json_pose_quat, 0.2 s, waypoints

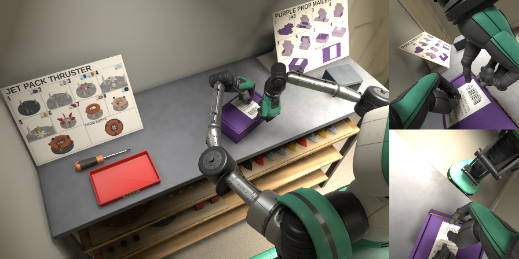R 563 -16 94, 65 7 -76, -75 -8 -65, 18, tips 15 33 124, 24 61 125, 6 69 127, -10 40 66, -21 39 60. L 627 16 80, -4 -16 -99, -32 94 -14, 0, tips 16 -44 123, 24 -50 126, 6 -48 123, -10 -43 57, -22 -42 52. Base. Camera -104 555 1035, 56 -24 -79, -39 -92 1
{"right": {"position": [0.563, -0.016, 0.094], "rotation": [0.258, -0.696, 0.629, -0.233], "gripper": 0.018, "thumb": [0.015, 0.033, 0.124], "index": [0.024, 0.061, 0.125], "middle": [0.006, 0.069, 0.127], "ring": [-0.010, 0.040, 0.066], "little": [-0.021, 0.039, 0.060]}, "left": {"position": [0.627, 0.016, 0.080], "rotation": [0.033, 0.161, -0.984, 0.074], "gripper": 0.000, "thumb": [0.016, -0.044, 0.123], "index": [0.024, -0.050, 0.126], "middle": [0.006, -0.048, 0.123], "ring": [-0.010, -0.043, 0.057], "little": [-0.022, -0.042, 0.052]}, "base": [0.000, 0.000, 0.000]}

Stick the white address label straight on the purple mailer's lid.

{"right": {"position": [0.554, -0.021, 0.094], "rotation": [0.257, -0.696, 0.629, -0.233], "gripper": 0.019, "thumb": [0.015, 0.032, 0.124], "index": [0.023, 0.062, 0.125], "middle": [0.006, 0.070, 0.127], "little": [-0.021, 0.040, 0.059]}, "left": {"position": [0.627, 0.017, 0.074], "rotation": [0.037, 0.161, -0.984, 0.072], "thumb": [0.016, -0.053, 0.119], "index": [0.023, -0.045, 0.123], "middle": [0.006, -0.044, 0.122], "ring": [-0.010, -0.043, 0.056], "little": [-0.022, -0.042, 0.051]}}
